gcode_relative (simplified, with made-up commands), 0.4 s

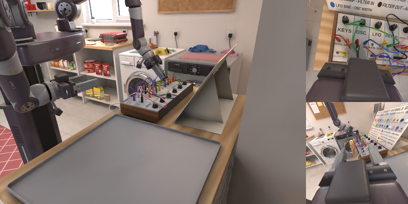R 294 -158 1053, 57 82 1, 82 -57 -1, 70. L 530 221 954, 60 -27 -76, -43 -90 -1, 10. Base. Camera 655 -826 1286, -16 89 -42, 99 16 -3

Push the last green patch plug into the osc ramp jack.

T2 G91 G1 X-3.2 Y1.0 Z-3.9 A0.0 B0.0 C0.0 S0.0
